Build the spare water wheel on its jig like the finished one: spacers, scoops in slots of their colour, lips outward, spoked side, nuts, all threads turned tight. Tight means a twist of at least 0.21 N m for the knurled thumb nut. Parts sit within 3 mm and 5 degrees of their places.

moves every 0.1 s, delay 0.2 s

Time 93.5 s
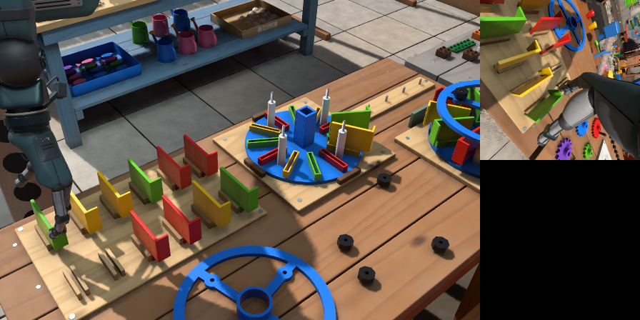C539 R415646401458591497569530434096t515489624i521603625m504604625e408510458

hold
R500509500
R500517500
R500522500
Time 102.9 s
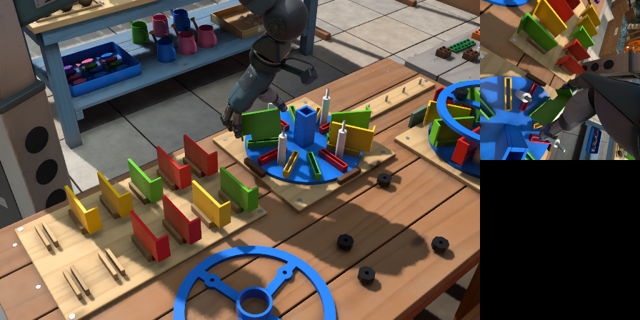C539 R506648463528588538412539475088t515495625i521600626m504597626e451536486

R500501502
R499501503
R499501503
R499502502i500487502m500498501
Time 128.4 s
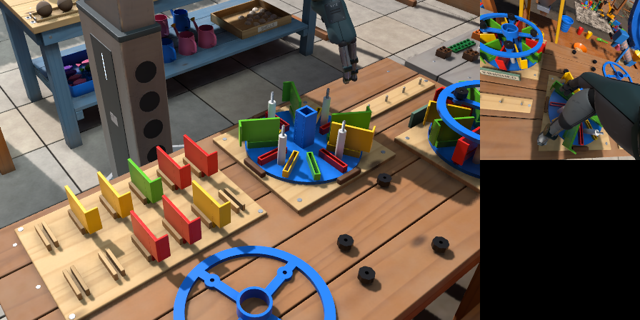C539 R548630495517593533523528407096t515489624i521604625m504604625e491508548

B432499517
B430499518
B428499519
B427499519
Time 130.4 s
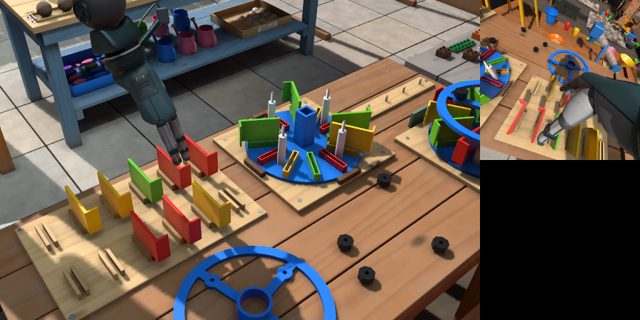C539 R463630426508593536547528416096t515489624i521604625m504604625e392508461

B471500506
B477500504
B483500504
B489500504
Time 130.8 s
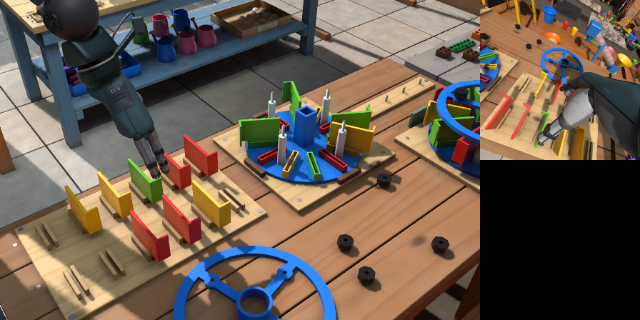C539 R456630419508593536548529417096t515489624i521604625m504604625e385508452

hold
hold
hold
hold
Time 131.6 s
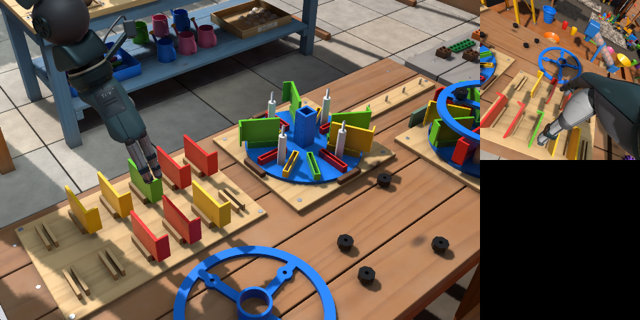C539 R455630418507593537549529418096t515489624i521604625m504604625e383508450

R531500542500491500500
R531501545500490500500
R529505545500490500500
R523517538500492500500
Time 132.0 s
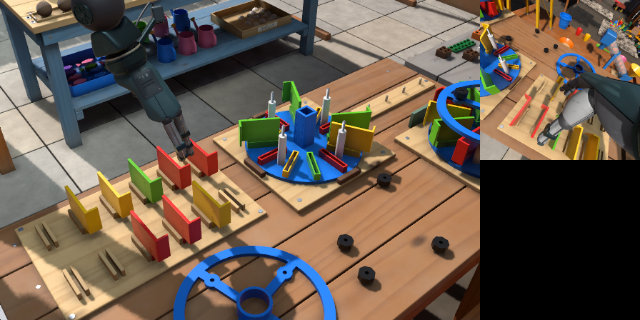C539 R467630433503593537559529425096t515489624i521604625m504604625e388510456

R517527529500495499500
R509529517500497499500
R504523508500499500500
R501513503
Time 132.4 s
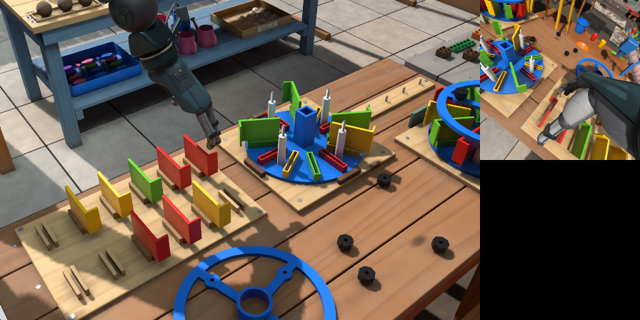C539 R476640448498593537567529432096t515489624i521604625m504604625e397518462

hold
hold
hold
R500509500
R500518500
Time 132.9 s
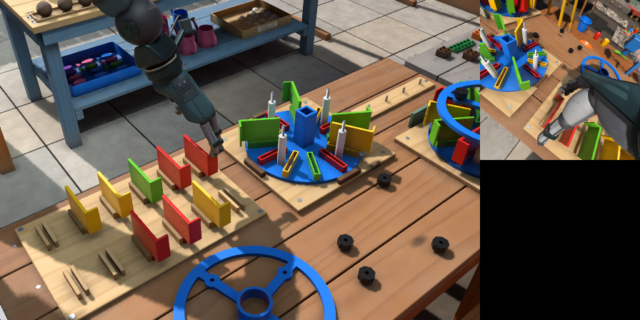C539 R476643449498593538567529432096t515489624i521604625m504604625e399521462

R499523500
R500522500
R500520499
R499516500
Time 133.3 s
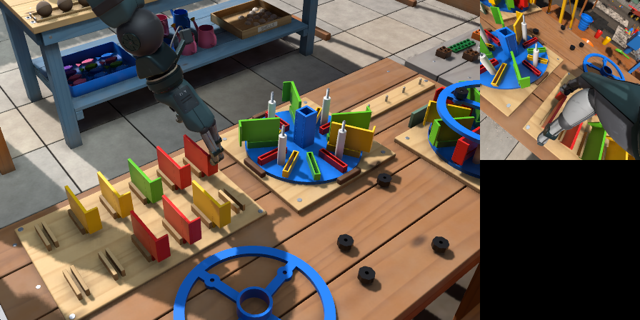C539 R476649449498593538567529432096t515489624i521604625m504604625e401525462

R499509500
R500503500
hold
Rt500506501i500494501m500494500
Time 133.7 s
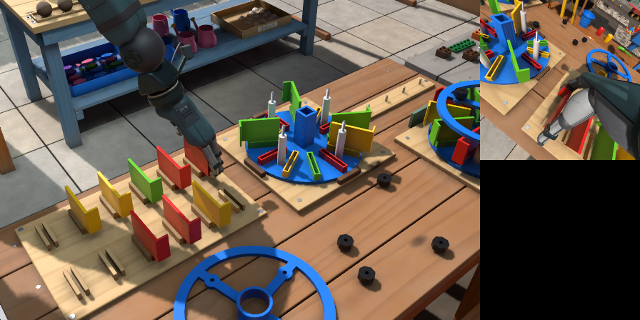C539 R476656449498593538567529432096t515489624i521604625m504604625e404530461

Rt500512501i500488501m500488500
Rt500512501i500489500m500488500
Rt500506502i500499501m500502500
Rt500515504i500495502m500502500
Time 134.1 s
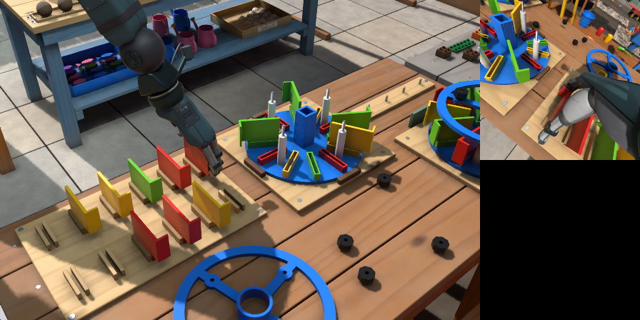C539 R476656449498593538567529432092t515491623i521598625m504598625e403530461

Rt500520503i500489503m500498501
Ri500487503m500495501
Rt500519502i500485502m500494500
hold
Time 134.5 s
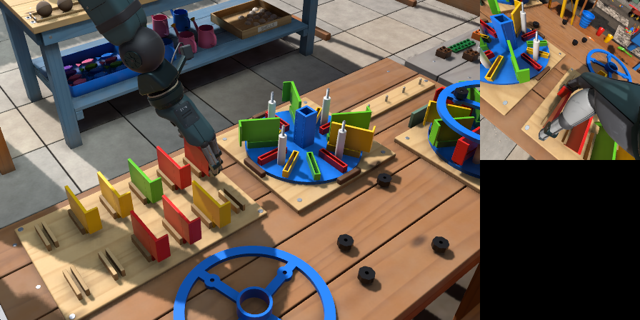C539 R476656449498593538567529432089t516496625i521600626m504600626e403529461

hold
Rt499518502
R500498501
R500486501
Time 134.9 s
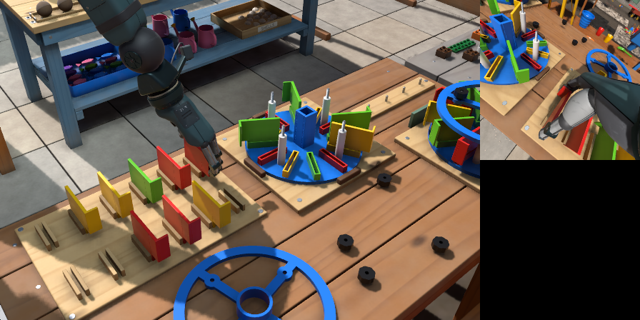C539 R476656449499593538567529432087t516496625i521599626m504599625e403529461

R500471500
R499457500
R498451499500500500500
R493451493501503500500
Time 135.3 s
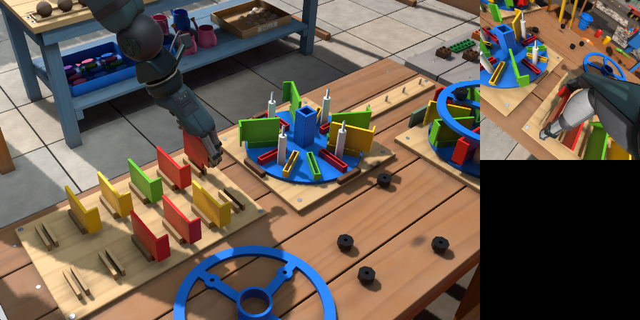C539 R476648448499593538567529432087t515496625i521599626m504599625e401525461

R487455485502506501500
R479464476503510501500
R471475470503514501500
R466487467504516501500t502517502i499486502
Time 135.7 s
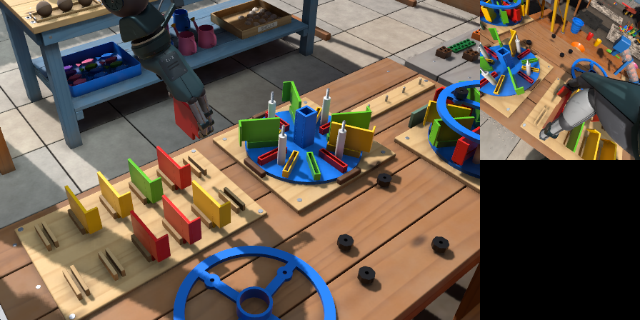C539 R472627444501592539562530428087t515496625i521599626m504599625e392511462

R464494466504516502500
R464498468504516502500
R465500471504515501500
R471501478503512501500
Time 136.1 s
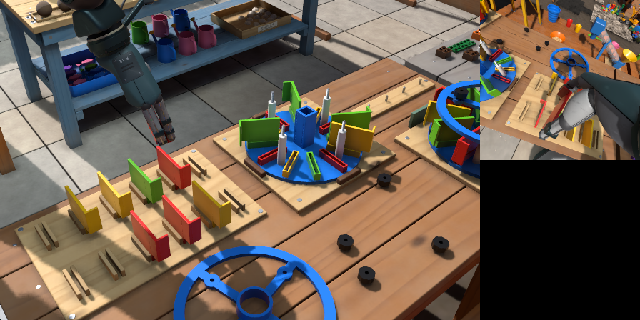C539 R458622431509590543543535417087t515497625i521599626m504599625e383503458

R480500485502508501500
R490501492501504501500
R497500496
hold
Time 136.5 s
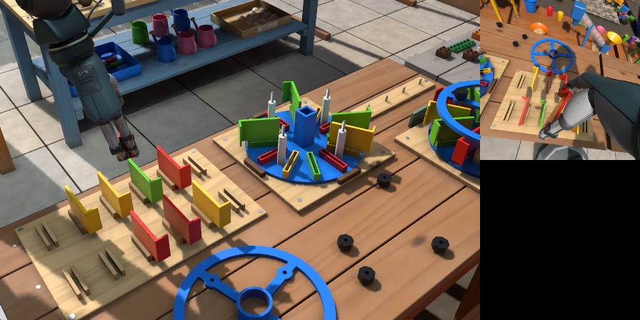C539 R448622423515588544529539413087t516497625i521599626m504599625e377500454

hold
hold
R500500501 B501500499
B505500496
B511500493
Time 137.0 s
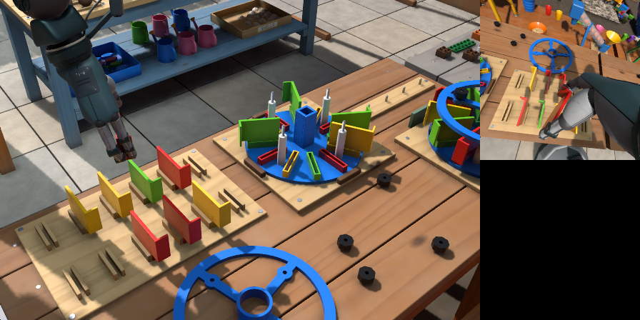C539 R448622422515588544529539413087t516497625i521599626m504599625e377500454

B517500490
B523500487
B528500483
B533499480
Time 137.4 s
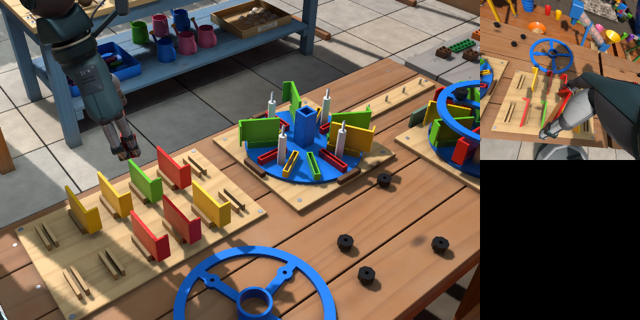C539 R450622424516588544527539412087t516497625i521599626m504599625e379500456

R500500500 B538499477
B544499476
B548499473
B552499470
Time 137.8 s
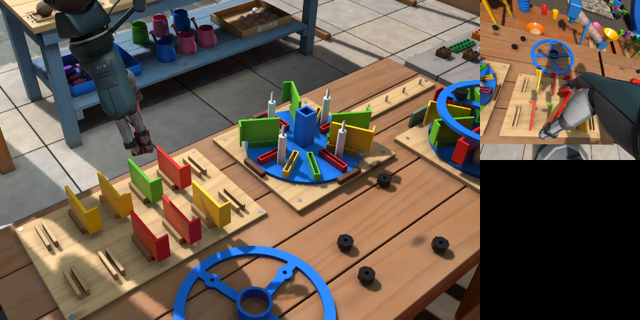C539 R456622427519588543522539410087t516497625i521599626m504599625e387500463

B556498467
B560498465
R500500500 B564498463
Rt500516502i499485502m501494501 B567498463
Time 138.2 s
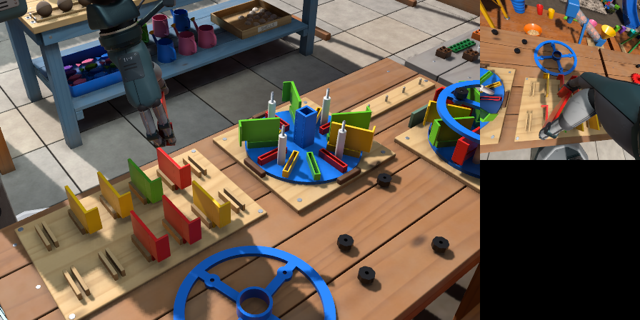C539 R467622433523588541512539409087t516497625i521599626m504599625e404500477

B569497460
R500500499 B571497459
B573497459
B574497459
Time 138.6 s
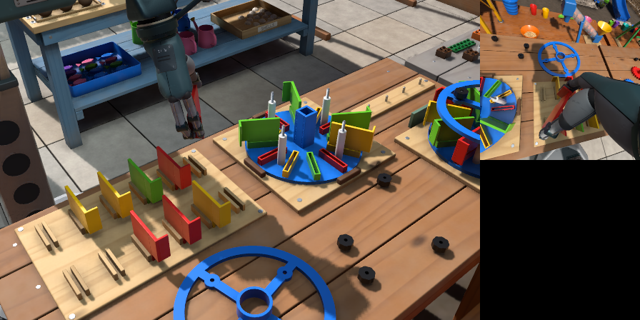C539 R481622438528588538501539408087t515496625i521599626m505599626e423500490

B575497457
B575497457
B576497456
B575497457
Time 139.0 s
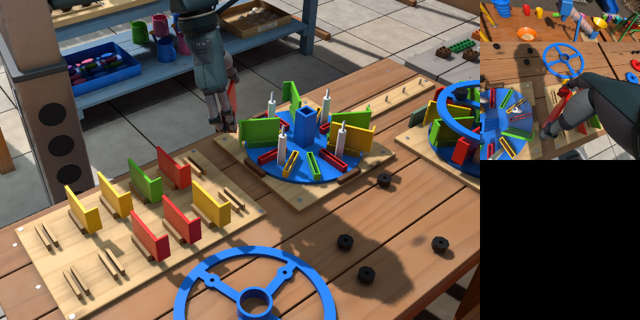C539 R494622442532588534491539408087t515496625i521599626m505599626e440500498

B574497458
B572497459
B571497459
B569497461
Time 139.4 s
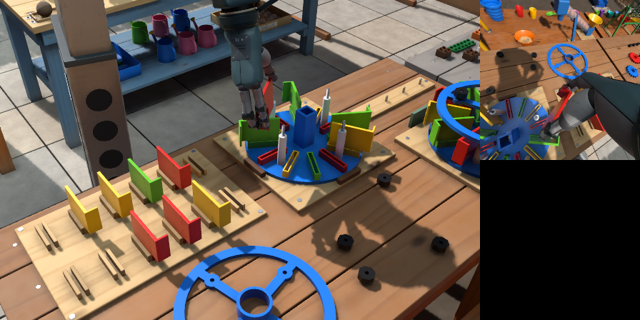C539 R512622444536588529477539411087t515496625i521599626m505599626e469500509

B566497463
B562497465
B559498467
B555498470
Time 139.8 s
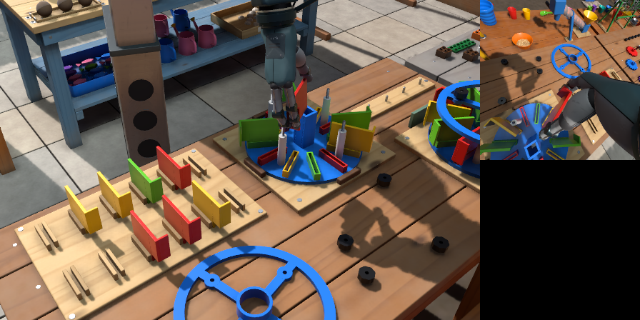C539 R526622443539588525467539414087t515496625i521599626m505599626e491500513

B552498471
R500500500 B547498473
B542498477
B537499481
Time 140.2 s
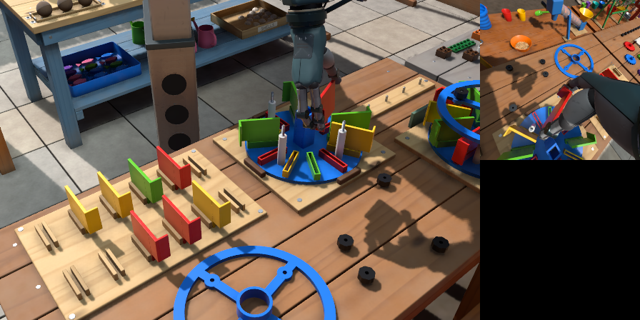C539 R536622442541588522460539417087t515496625i521599626m505599626e504500514

B532499484
B526499487
R500500500 B520499489
B515499493
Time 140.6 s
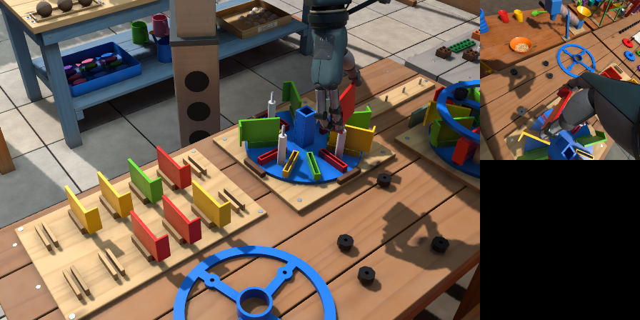C539 R543622441543588519455539419087t515496625i521599626m505599626e517500515

Rt501515502m499494500 B510499495
hold
hold
hold
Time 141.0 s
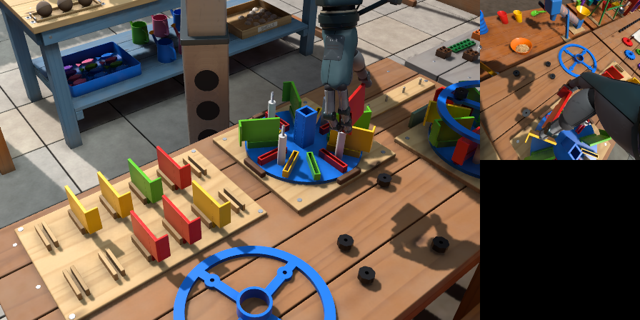C539 R547622441543588518454539420087t516496625i521599626m504599626e523500515

hold
hold
hold
hold
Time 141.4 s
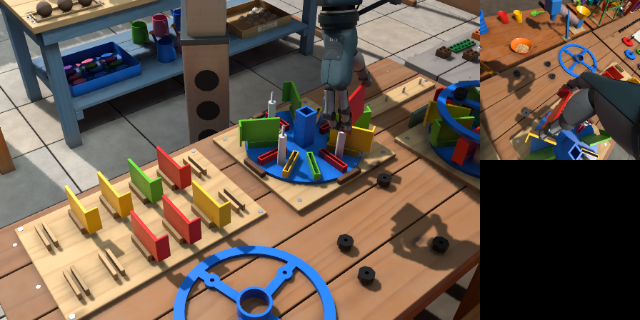C539 R547622441543588518454539420087t516496625i521599626m504598626e523500515

hold
hold
R484500504500503500500 B500500500
R466499508500507500500
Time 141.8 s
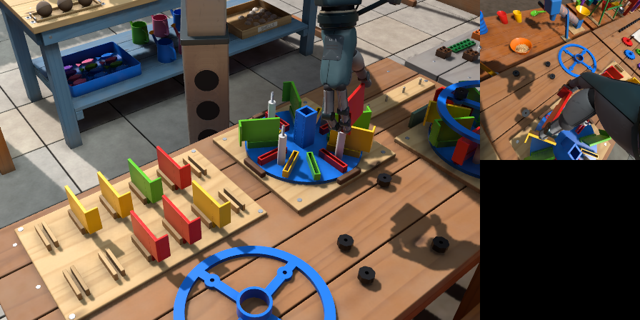C539 R547622441543588518454539420087t516496625i521599626m504598626e523500515

R454499513499510500500
R449499516499511500500
R447501519499512500500t499515502i500485502m501495500
R449505521499512500500
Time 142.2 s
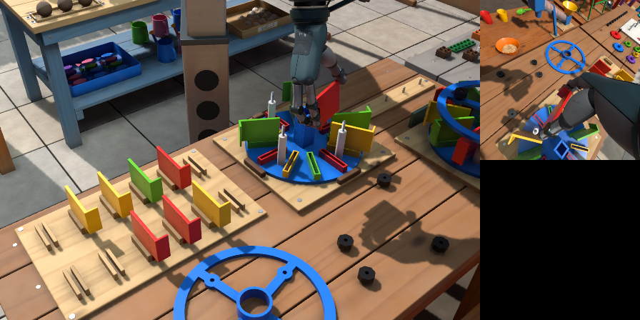C539 R530622445545588511444538427087t516496625i521599626m504598626e516497518

R460517518500509500500
R473531513500506500500
R485540506
R493542501
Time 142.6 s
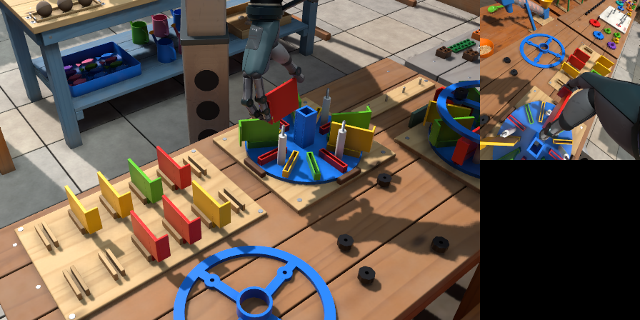C539 R514627452547588505435538434087t515496625i521598626m504599626e510496519

R498536500500500500500
R499527501
R499514501
hold
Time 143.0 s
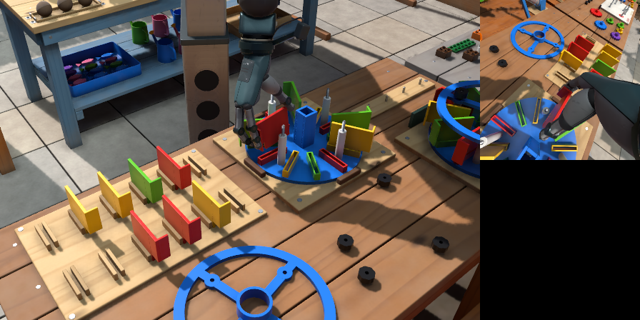C539 R512643452546588504434538435087t515496625i521598626m504599626e507505508

R499500500
hold
Rt502515502m499495501
hold
hold
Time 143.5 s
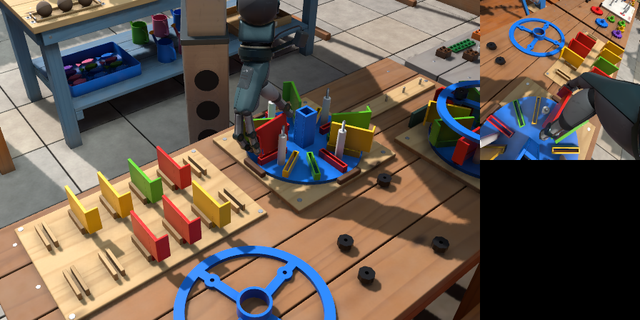C539 R512646452546589504434538435087t515496625i521598626m504599626e507508506

R500502500
R500505500
R500506500
R500504500
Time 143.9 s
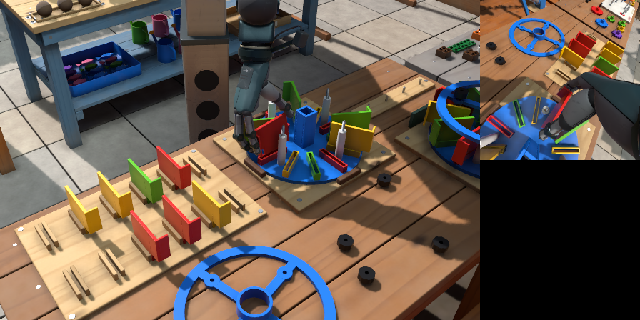C539 R512646452546589504434538435087t516496625i521598626m504598626e507508506

R500503500
R499502501
R498502502
R498501503
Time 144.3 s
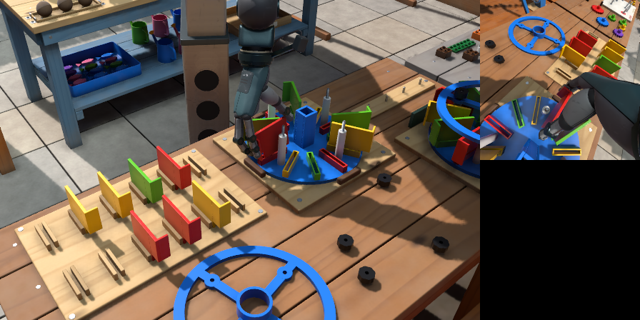C539 R512648452546589504434538435087t516496625i521598626m504598626e507510504

R498502503t499516502m501496500
R499502501501499500500
R499502498
R499503497
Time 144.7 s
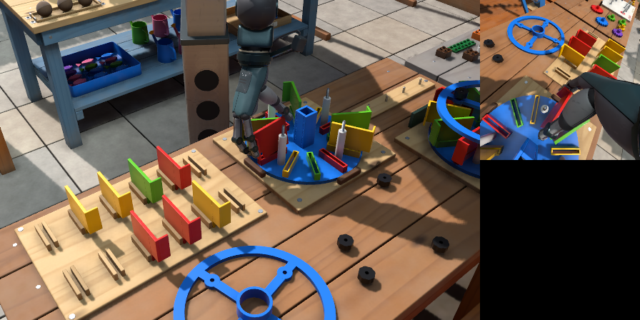C539 R511648453546589504434537435088t516495625i521598626m504598627e506510504

R498503497500500500500
hold
R499501499
R500501500
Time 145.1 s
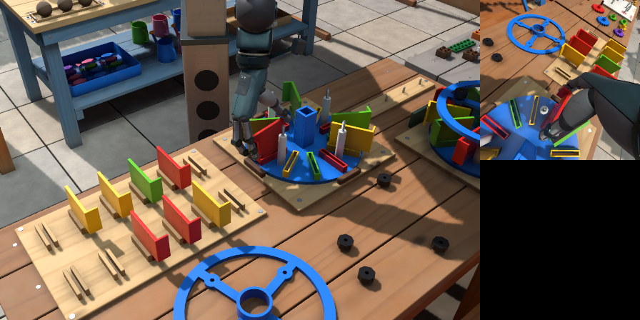C539 R510649452546589505434538435087t515495625i521597626m504598626e506511504

R500501500
R501503500
R501505500
R501505502497500500500
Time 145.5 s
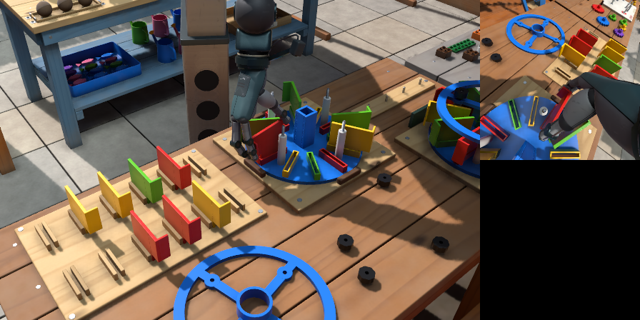C539 R510650452546589505434537435087t515495625i521597626m504598626e506511503

R501504504493501500500
R502504506491501500500
R502504505493500501500
hold
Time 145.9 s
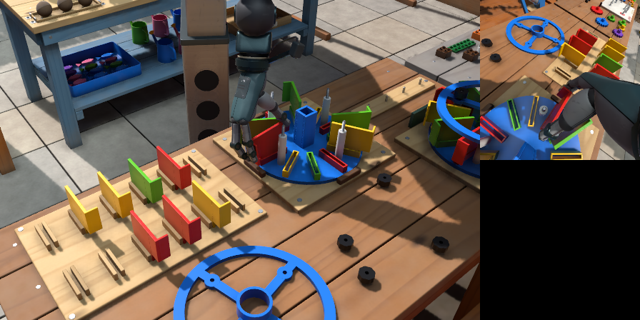C539 R510651453546589498433533434087t516495625i521597626m504598626e506513502

hold
hold
hold
R500500500500500500500
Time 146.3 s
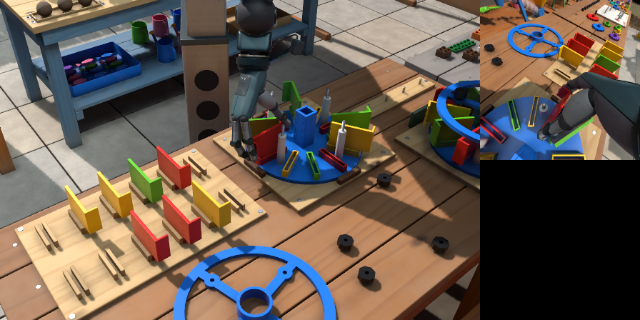C539 R510652453545589494433530432087t518495625i521597626m504597626e506513502

Rt496517502
hold
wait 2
R500500500
Rt495517502
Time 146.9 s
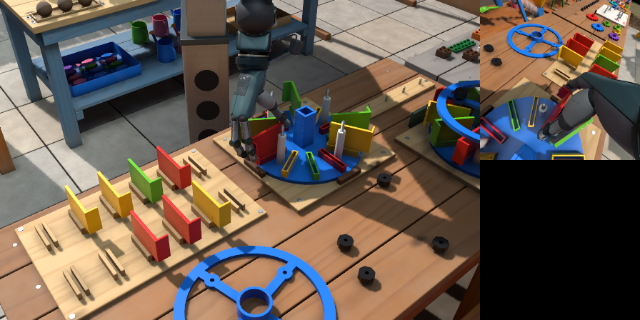C539 R510652453545589494433530432087t518495625i521597626m504597626e506513502

hold
hold
Rt496511502i500492501m500498500
Rt499503500i500498500m500499500
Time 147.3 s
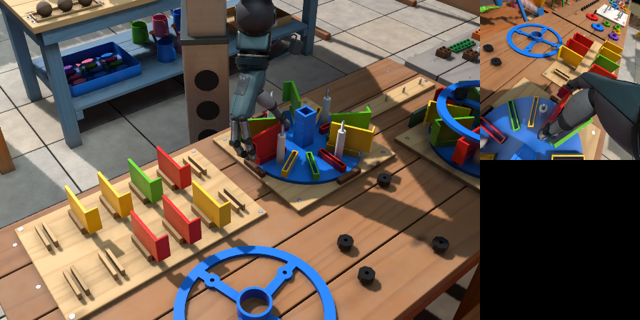C539 R510652453545589494433530432087t518495625i521597626m504597626e506513502

Rt500499500i500502500m500502500
Rt500497500i500504500m500504500
hold
Ri500501500
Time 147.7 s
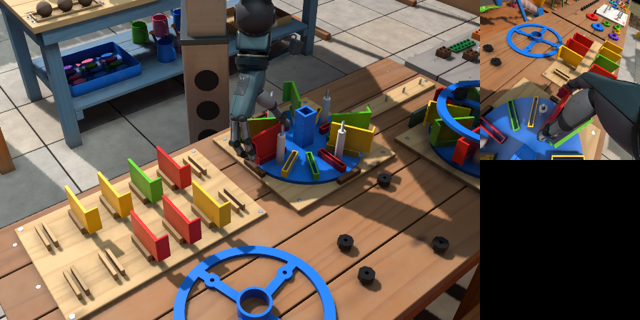C539 R510652453545589494433530432090t518493624i521598626m504598626e506513502

hold
Ri500501500m500502500
Rt499500500i500502499
Rt498499500i500503499m500502499
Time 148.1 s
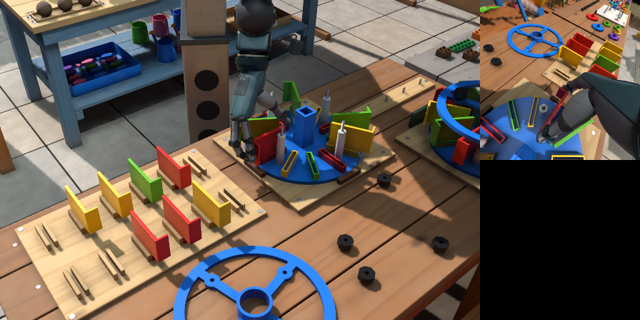C539 R510652453545589494433530432095t518491624i521600626m504601626e506513502

Rm500502499
hold
Rt499500500i500504499
R502499501
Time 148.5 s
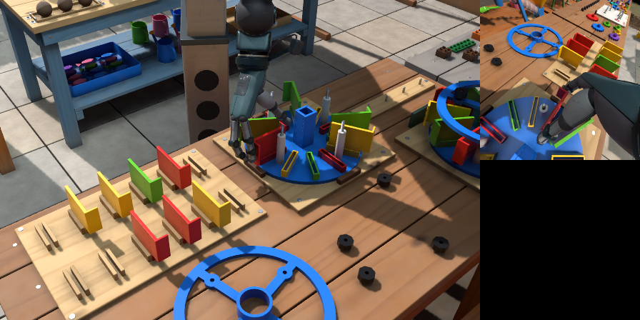C539 R510652453545589494433530432096t516490624i521601626m504604626e506513502

R503493501
R502477501
R501464500501498501500
R504460498502493503500
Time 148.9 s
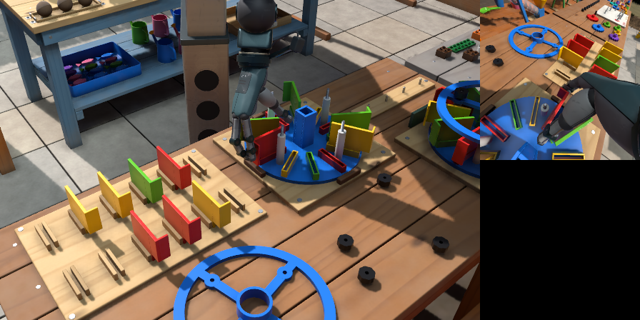C539 R511650454545589494433530432096t516490624i521604625m504604625e506512503

R509464496503488504500
R512475494503485506500
R513485494503483506500
R513491494504482506500
